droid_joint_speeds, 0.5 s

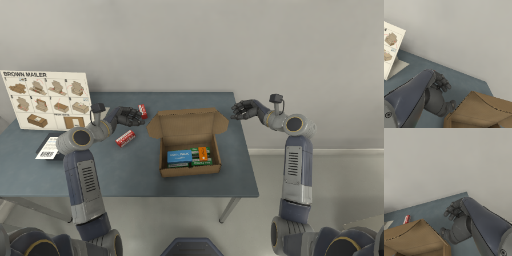R joints 30 23 -17 96 48 -68 29, 574 -171 227, 24 80 -55, 96 -29 0, 28, tips 16 26 124, 24 70 126, 4 68 125, -12 67 121, -27 69 110. L joints 24 14 -5 106 41 -69 31, 545 202 227, 36 -75 -55, -90 -44 0, 30, tips 16 -25 124, 20 -70 125, 4 -69 125, -13 -68 122, -28 -69 110. Torso joints 634. Base. Head 0 50. Camera 107 -1 691, 64 0 -77, 0 -100 0

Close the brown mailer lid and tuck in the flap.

[-0.09, 0.45, 0.06, -0.94, 0.68, -0.22, -0.82, 0.40, -0.001, -0.012, 0.000, -0.005, 0.012, 0.000, 0.002, 0.015, 0.001, 0.000, 0.013, 0.000, -0.002, 0.021, -0.001, 0.06, 0.42, 0.00, -0.85, 0.66, -0.22, -0.77, 0.39, 0.001, 0.011, 0.000, 0.001, -0.012, 0.000, 0.001, -0.013, 0.000, 0.000, -0.013, 0.001, -0.001, -0.014, 0.000, 0.002, 0.000, 0.000, 0.000, 0.00, 0.00]
